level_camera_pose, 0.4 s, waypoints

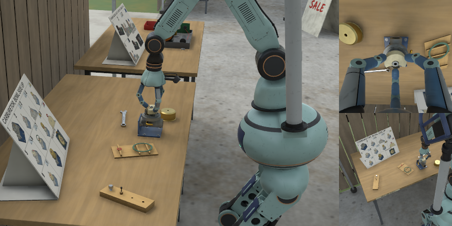R -41 735 1841, -2 100 2, -58 1 -82, 41, tips 0 -32 147, 27 16 147, -19 11 144. Base. Camera 852, 1 38 92, 100 -4 0
R490684710498600502442501418041t500500500i500500500m500500500 B500500500

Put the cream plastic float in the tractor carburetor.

R490683710497600502442500418030t500508498i493496498
